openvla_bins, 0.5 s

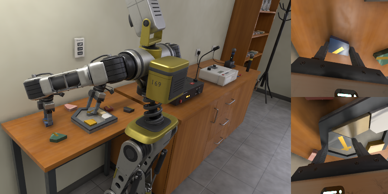R -320 70 1351, -36 91 18, 63 39 -67, 74. L -526 123 1230, -12 91 41, 59 39 -71, 61. Base. Camera 1502, 11 -90 -41

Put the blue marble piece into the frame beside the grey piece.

129 117 123 128 128 128 171 131 108 119 128 128 128 119 128 128 128
